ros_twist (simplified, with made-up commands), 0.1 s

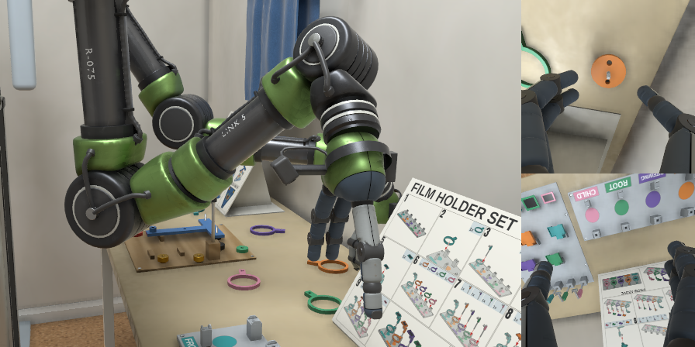R 301 -471 248, 0 1 -100, 14 99 1, 126, tips 0 -75 146, 12 74 147, -12 74 147. L 625 -47 64, 0 0 -100, 99 12 0, 67, tips 0 43 145, 12 -42 147, -12 -41 146. Base. Camera 7 -970 481, 35 91 -22, 93 -35 3

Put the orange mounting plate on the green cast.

right_twist: {linear: {x: 0.000, y: 0.000, z: 0.000}, angular: {x: 0.00, y: 0.00, z: 0.00}}
right_gripper: {position: 0.126}
right_thumb: {thumb_x: 0.000, thumb_y: 0.000, thumb_z: 0.000}
right_index: {index_x: 0.000, index_y: 0.000, index_z: 0.000}
right_middle: {middle_x: 0.000, middle_y: 0.000, middle_z: 0.000}
left_twist: {linear: {x: 0.003, y: -0.004, z: -0.117}, angular: {x: 0.00, y: 0.00, z: 0.00}}
left_gripper: {position: 0.068}
left_thumb: {thumb_x: 0.000, thumb_y: 0.000, thumb_z: 0.000}
left_index: {index_x: 0.000, index_y: 0.000, index_z: 0.000}
left_middle: {middle_x: 0.000, middle_y: 0.000, middle_z: 0.000}
cmd_vel: {linear: {x: 0.000, y: 0.000}, angular: {z: 0.00}}
